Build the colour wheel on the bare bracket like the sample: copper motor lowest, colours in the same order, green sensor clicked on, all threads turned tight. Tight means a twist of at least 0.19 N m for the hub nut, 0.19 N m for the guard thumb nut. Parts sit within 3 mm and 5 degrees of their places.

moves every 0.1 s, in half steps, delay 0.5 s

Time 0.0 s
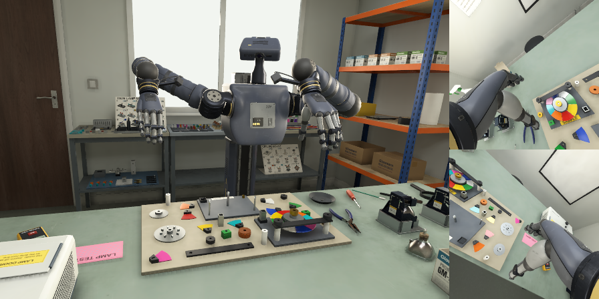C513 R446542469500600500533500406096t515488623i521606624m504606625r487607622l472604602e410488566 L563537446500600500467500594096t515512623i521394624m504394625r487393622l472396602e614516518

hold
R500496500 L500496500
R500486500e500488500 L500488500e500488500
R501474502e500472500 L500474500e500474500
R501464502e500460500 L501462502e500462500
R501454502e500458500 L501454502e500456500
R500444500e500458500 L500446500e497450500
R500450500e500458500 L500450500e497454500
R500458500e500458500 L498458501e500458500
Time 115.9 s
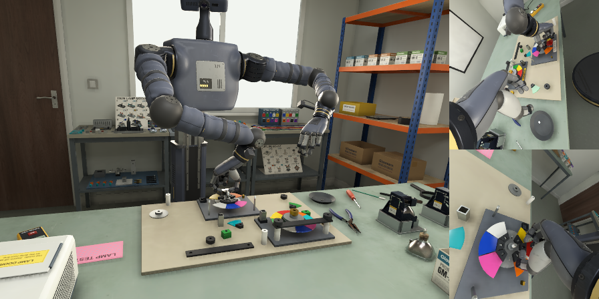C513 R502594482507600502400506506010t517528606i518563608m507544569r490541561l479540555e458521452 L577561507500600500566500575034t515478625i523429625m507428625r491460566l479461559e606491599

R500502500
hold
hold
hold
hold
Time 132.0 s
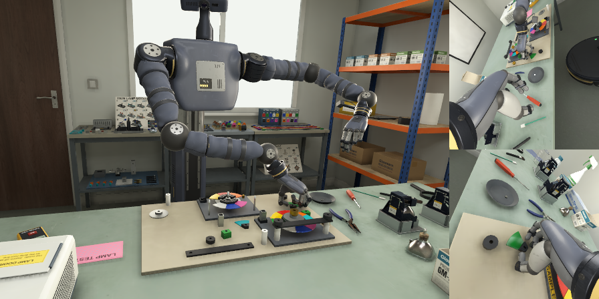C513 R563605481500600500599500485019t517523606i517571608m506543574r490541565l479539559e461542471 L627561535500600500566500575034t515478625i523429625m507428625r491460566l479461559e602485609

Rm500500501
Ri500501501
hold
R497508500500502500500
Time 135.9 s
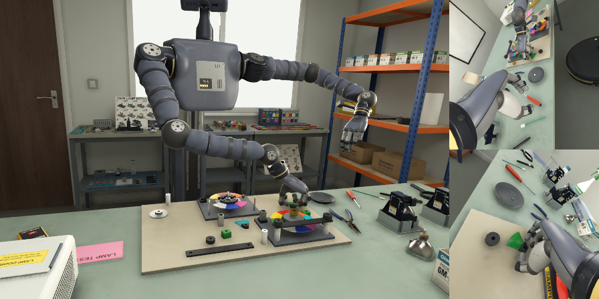C513 R564605482500600499600500497020t517522607i517570608m506543571r490541563l479539557e462540469 L627561535500600500566500575034t515478625i523429625m507428625r491460566l479461559e602485609

hold
R498490501500492500500
R500482503500486500500i500499500
R501484502500482500500t500502499i500497499m500500499r500500499l501500499
R500492503500480500500t500500499i500499500m500500501r500500501l501500501e508480484
R501498502500486500500t500502499i500498499m500500499r500500499l500500499
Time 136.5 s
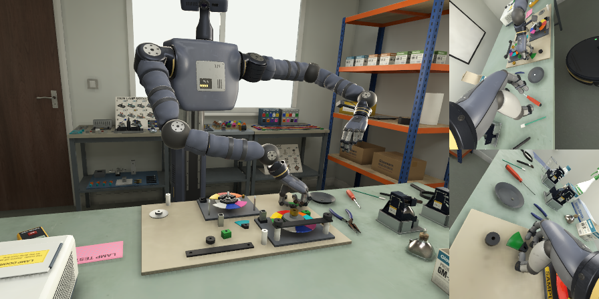C513 R564605482500600499600500497019t517523607i517571608m506543574r490541566l478539559e462540469 L627561535500600500566500575034t515478625i523429625m507428625r491460566l479461559e602485609

Rt500500501i500500501m500500501r500500501l500500501
Rt500500501i500499500
Ri500501500
hold
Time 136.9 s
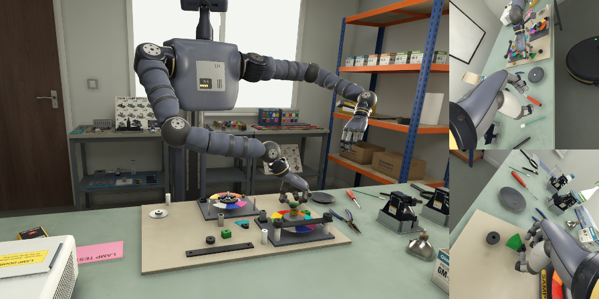C513 R564603482500600499600500508018t517524606i517570608m506543574r490541565l479539559e462538467 L627561535500600500566500575034t515478625i523429625m507428625r491460566l479461559e602485609

R499508498500504500500
R499514498500506500500
R498514501
R500510500i500499500
hold
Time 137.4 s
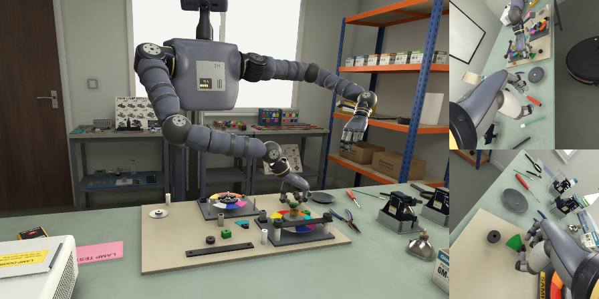C513 R564602482500600499599500513017t517524607i517569608m506543575r490541566l479539560e463536466 L627561535500600500566500575034t515478625i523429625m507428625r491460566l479461559e602485609

hold
hold
Rt501505499i501495500
hold
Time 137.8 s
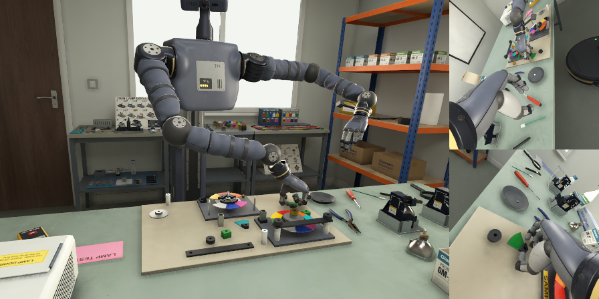C513 R564605482500600499600500510018t517524607i517570608m506543575r490541566l479539560e463537467 L627561535500600500566500575034t515478625i523429625m507428625r491460566l479461559e602485609

Rt501505500
R498500501500502500500i500495500
Rt500498500i499500500
Rt500499499i500498499m500500498r500500499l500500499
R500500500m500500497r500500497l500500497
Rt500502499i501497499m500500497
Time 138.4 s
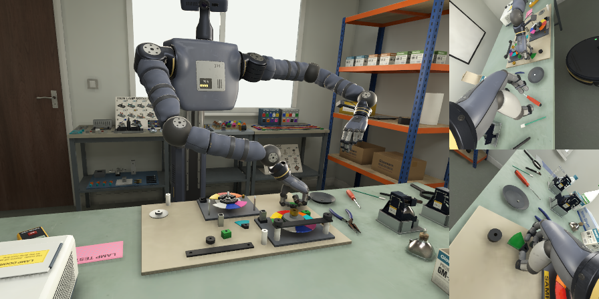C513 R564605482500600499600500510011t517528606i518565608m506543575r490541566l479539560e463538467 L627561535500600500566500575034t515478625i523429625m507428625r491460566l479461559e602485609

Ri500498500m500500497r500500497
Rt500504501i500496501m500500502r500500502l500500502
Rt500504501i500496501
Rt500504501i500496501
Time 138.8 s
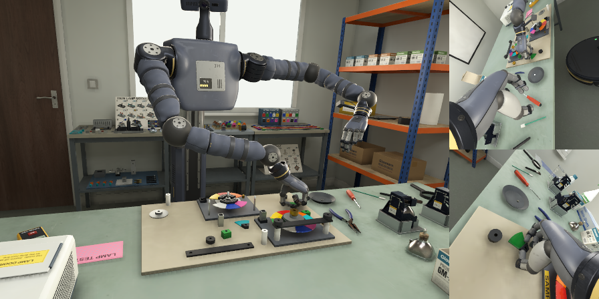C513 R564605482500600499600500509011t517527606i518564608m506543574r490541566l479539560e463538468 L627561535500600500566500575034t515478625i523429625m507428625r491460566l479461559e602485609

Rt500498500
Rt500500499i500498499r500500499
Rt500502499i500498498m500500498r500500498l501500498
Rm500500497r500500497
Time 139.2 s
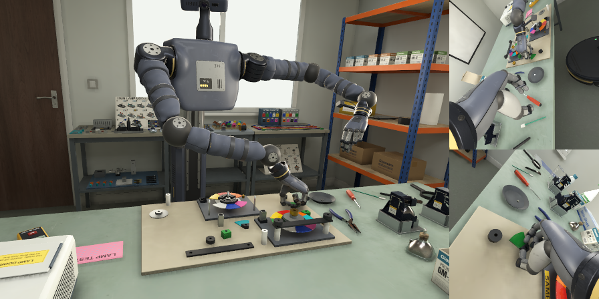C513 R564605482500600499600500509007t517530606i518561608m506543572r490540564l478539558e463538468 L627561535500600500566500575034t515478625i523429625m507428625r491460566l479461559e602485609

Rt500502500i500497500m500500501r500500501l500500501
Rt500504501i500496501
Rt500504501
Rt500501500i500499500
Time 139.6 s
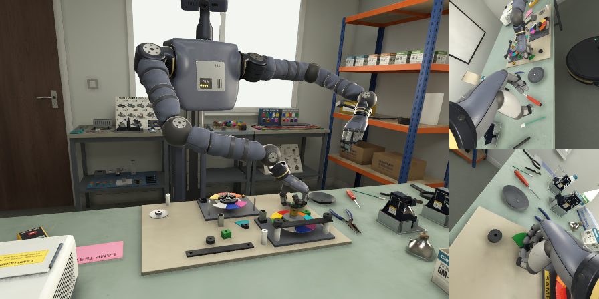C513 R564605482500600499600500509004t517531606i518557608m506543574r490541565l478539559e463538468 L627561535500600500566500575034t515478625i523429625m507428625r491460566l479461559e602485609

Rt500500499i500499499m500500499r500500499l501500499
Rt500501498i500498498m500500497r500500497l501500497
hold
Rt500503500i500498500m500500501r500500501l500500501
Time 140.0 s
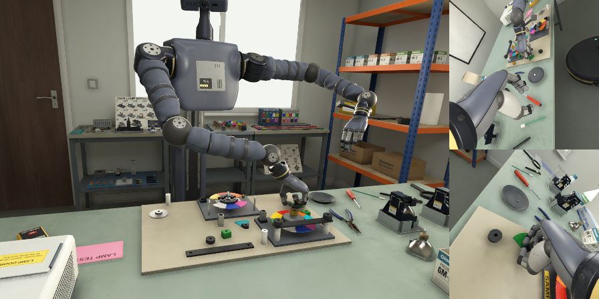C513 R564605482500600499600500509000t517534606i519555608m507543573r491540565l479539559e463538468 L627561535500600500566500575034t515478625i523429625m507428625r491460566l479461559e602485609

Rt500504501
Ri500499501
Rt500504501
Rt500502500i500499500
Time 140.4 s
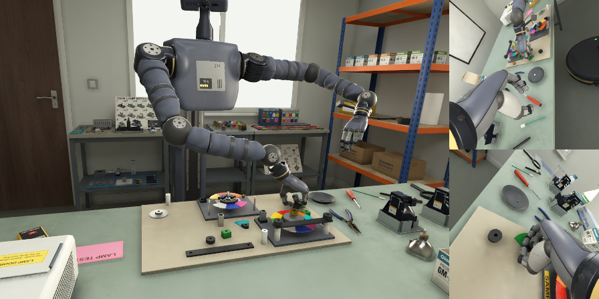C513 R564605482500600499600500509000t517536606i519553607m507543573r490541565l479539559e463538468 L627561535500600500566500575034t515478625i523429625m507428625r491460566l479461559e602485609

Rt500502499i500498499m500500499r500500499l500500499
Rm500500498r500500497l500500497
Ri500497499m500500497
Rm500500497r499500497
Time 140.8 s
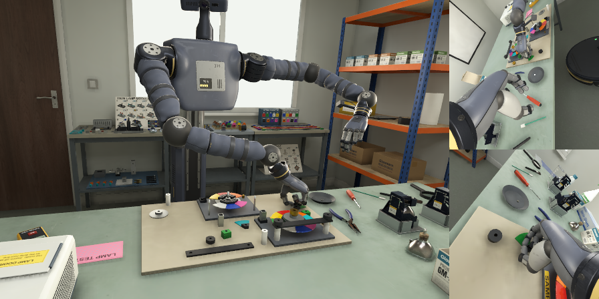C513 R564605482500600499600500509000t517539606i519552608m507543574r491540566l479539560e463538468 L627561535500600500566500575034t515478625i523429625m507428625r491460566l479461559e602485609

Rl500501498
Ri500498499m500501498r500501498
Rt500501499i500500499r500501499
Rt500494500i499508500m499500501r500500502l501500501
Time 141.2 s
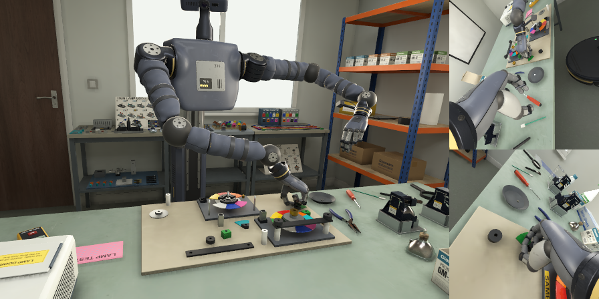C513 R564605482500600499600500509000t517541606i519551607m507543573r491541565l479539559e463538468 L627561535500600500566500575034t515478625i523429625m507428625r491460566l479461559e602485609

Rt500487500i498516500m499499504r500500502l501499503
Rt500486499i498517500
Rt500489500m500500502r500500502l500499503
Rm500501502r500500502
hold
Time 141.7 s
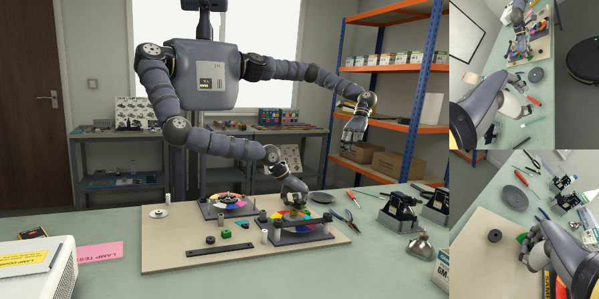C513 R564605482500600499600500509000t517540606i519551608m507544569r490541561l478540555e463538468 L627561535500600500566500575034t515478625i523429625m507428625r491460566l479461559e602485609

Rr500500502
R500494500r500499501
R500482500
R499480498
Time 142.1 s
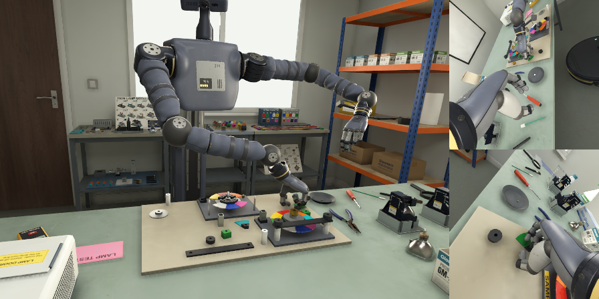C513 R564605482500600499600500509015t517525606i517569608m506543573r490541564l479539559e463538468 L627561535500600500566500575034t515478625i523429625m507428625r491460566l479461559e602485609

R497490500
hold
hold
R505500494500514500500
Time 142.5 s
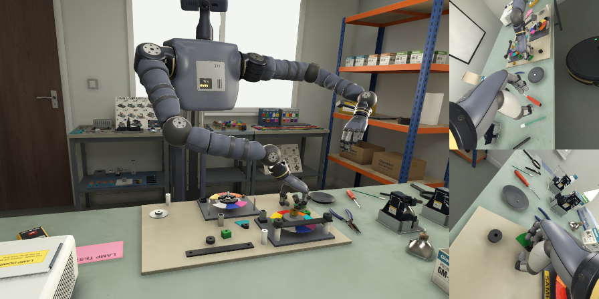C513 R564605482500600499600500509017t517524606i517569608m506544574r490541566l479539560e463538467 L627561535500600500566500575034t515478625i523429625m507428625r491460566l479461559e602485609

R512500486500530500500
R514500485500534500500
R512498486500530500500
R507500492500518500500
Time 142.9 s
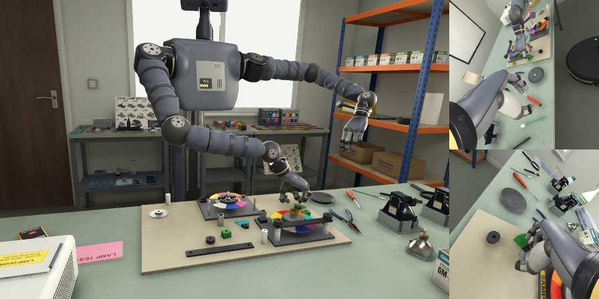C513 R564602482500600499600500509017t517524606i517569608m506544574r490540566l479539560e463537466 L627561535500600500566500575034t515478625i523429625m507428625r491460566l479461559e602485609

hold
R500500500500502500500
hold
hold
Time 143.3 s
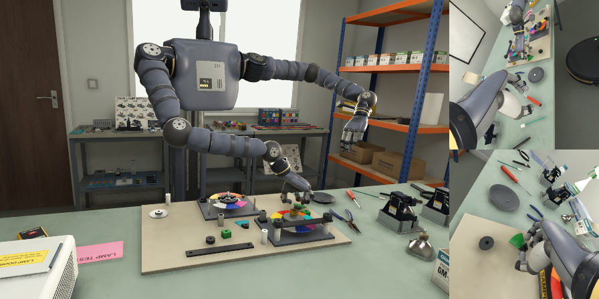C513 R566602480500600500600500492017t517524606i517569608m506544574r490540566l479539560e464539469 L627561535500600500566500575034t515478625i523429625m507428625r491460566l479461559e602485609

R500508500e504494495
R500516500499498498500e505492494
R500514500e505494494
R500510500500500500500e504494495
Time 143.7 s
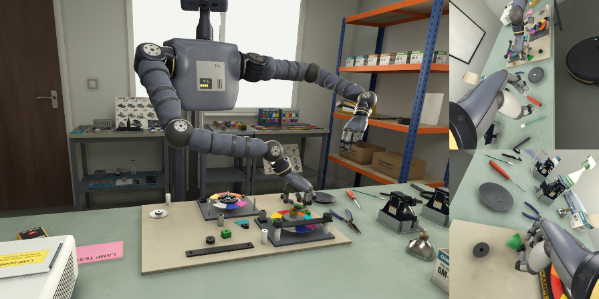C513 R567602479500600500599500483017t517524606i517569608m506544574r490540566l479539560e464540471 L627561535500600500566500575034t515478625i523429625m507428625r491460566l479461559e602485609

Re503496498
hold
hold
hold
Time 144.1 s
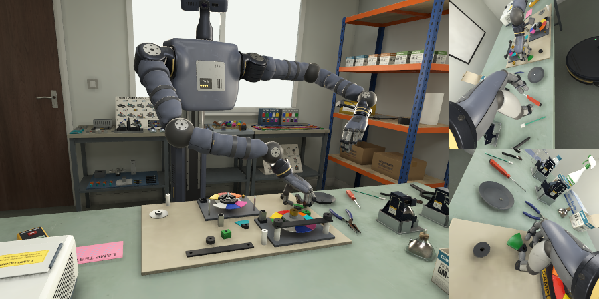C513 R567605479500600499599499484017t517524606i517569608m506544574r490540566l479539560e465539470 L627561535500600500566500575034t515478625i523429625m507428625r491460566l479461559e602486609

R499500498t500505500i500495500
hold
R499498498
Ri501495500
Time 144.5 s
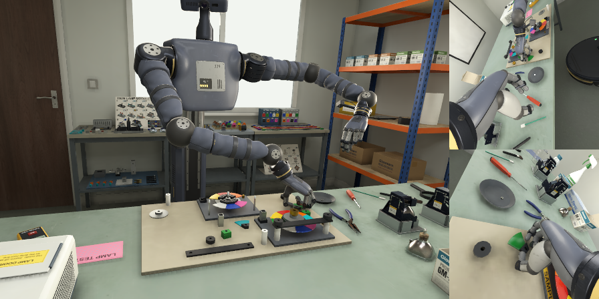C513 R567605479500600499599500484017t517524606i517569608m506544574r490540566l479539560e466538470 L627561535500600500566500575034t515478625i523429625m507428625r491460566l479461559e602486609

Rt500497500i500499500
Rt500499499i500498499m500500498r500500498l500500498
Rm500500497r500500497
Rt500502499i500497499m500500497l501500497
Rt500502501i500497501m500500502r500500502l500500501
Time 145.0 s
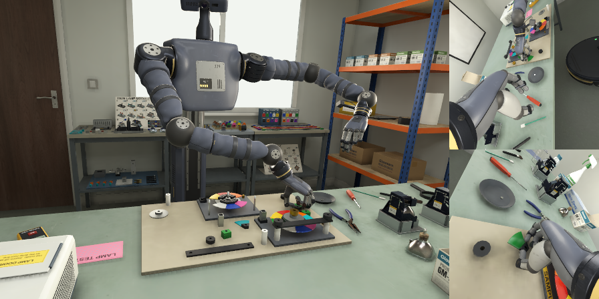C513 R567605479500600499599500484011t517528606i517565608m506544574r490540566l479539560e465538469 L627561535500600500566500575034t515478625i523429625m507428625r491460566l479461559e602486609

Rt500504501i500496501
Rt500504501i500496501l500500502
Rt501499500i501494500
Ri501494500
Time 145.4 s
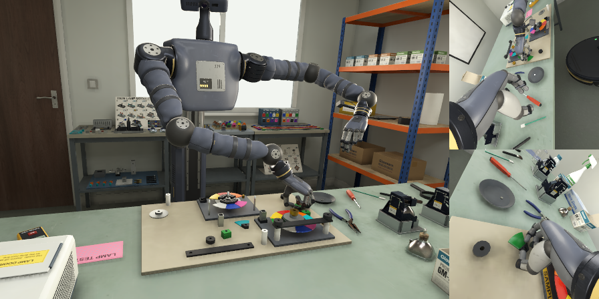C513 R567605479500600499599500484011t517528606i518563607m506544572r490540563l479539558e465538469 L627561535500600500566500575034t515478625i523429625m507428625r491460566l479461559e602486609

Rt500501499i500498498r500500499
Rt500504499i500499498m500500497r500500498l500500498
Rr500500497
Rt500505500i500496501m500500501r500500501l500500501
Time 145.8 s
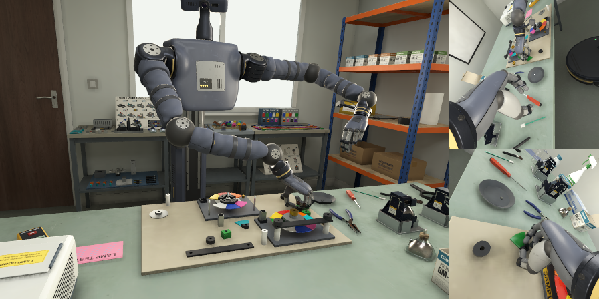C513 R567605479500600499599500484006t517531607i518560609m506544574r490540566l478539559e465538469 L627561535500600500566500575034t515478625i523429625m507428625r491460566l479461559e602486609

Rt500504501m500500502
Rt500502501i500501501
Rt500501499i500500498m500500499r500501499l501500499
Rm500500497r500500497l501500498
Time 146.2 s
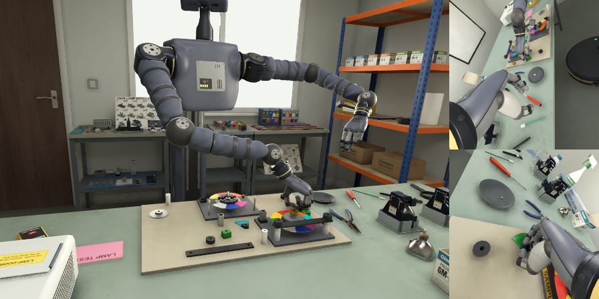C513 R567605479500600499599500484003t518532606i519556607m506544573r490540565l478539558e465538469 L627561535500600500566500575034t515478625i523429625m507428625r491460566l479461559e602486609

Rt500502499i500497499l501500497
Rm500500497r500500497
Rt500504501i500498501m500500503r500500502l500500502
Rt500504501i500498501
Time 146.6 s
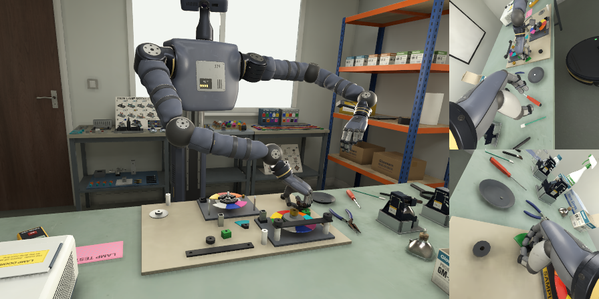C513 R567605479500600499599500484000t518535607i519555608m506544574r490540566l479539560e465538469 L627561535500600500566500575034t515478625i523429625m507428625r491460566l479461559e602486609

Rt500504501
Rt500504500
Rt500502499i500498499m500500499
Rt500502498i500497498m500500497r500501498l500500498
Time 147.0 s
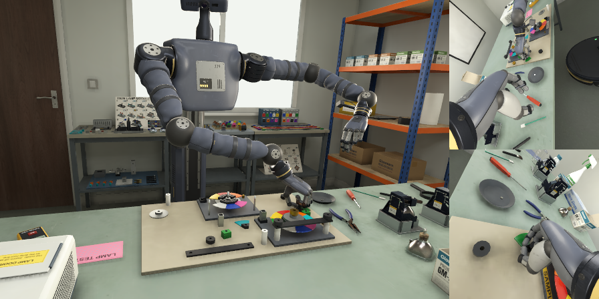C513 R567605479500600499599500484000t518537606i519552607m506544571r490540563l479539557e465538469 L627561535500600500566500575034t515478625i523429625m507428625r491460566l479461559e602486609

Rr500500497
Ri500498499m500500498r500500498
Rt500498500i500503500
Rt500490502i499512501m500500502r500500501l500500501
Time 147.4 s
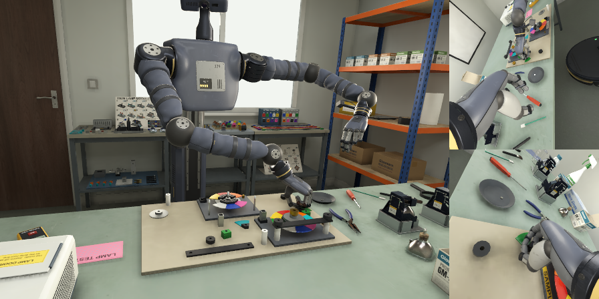C513 R567605479500600499599500484000t517541607i519551608m506543574r490540566l479539560e465538469 L627561535500600500566500575034t515478625i523429625m507428625r491460566l479461559e602486609

Rt500486500i498518500r500500502l500500502
Rt500486501
Rm500500501
Rt499496500
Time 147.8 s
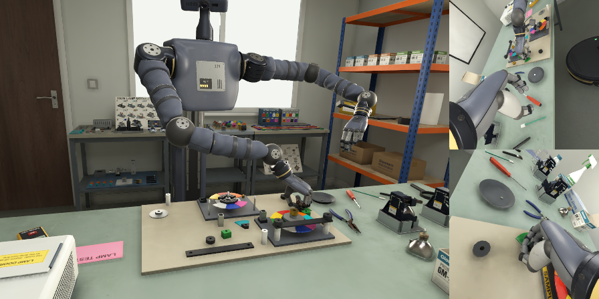C513 R567605479500600499599500484000t517540606i519551607m507544571r490540564l479539558e465538469 L627561535500600500566500575034t515478625i523429625m507428625r491460566l479461559e602486609

Rt500499499
hold
R498490501
R500480503
